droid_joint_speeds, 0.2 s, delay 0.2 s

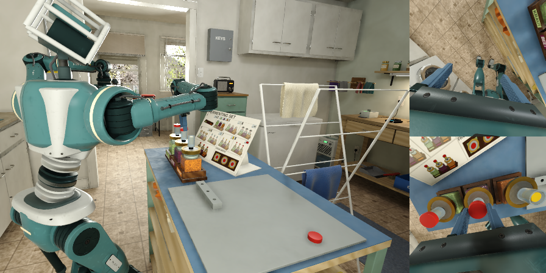R joints 99 30 -89 88 -89 96 -83, 518 -140 212, 9 -8 -99, -64 -77 0, 39. L joints 143 53 -121 120 -58 88 -122, 352 221 288, 0 0 -100, 0 -100 0, 110. Torso joints 425. Base. Camera -436 -784 469, 85 46 -25, 49 -87 3

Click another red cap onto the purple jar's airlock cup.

[-0.03, 0.00, 0.00, -0.02, 0.02, -0.02, -0.02, 1.00, 0.00, 0.00, 0.00, 0.00, 0.00, 0.00, 0.00, 0.00, 0.000, 0.000, 0.000, 0.00]
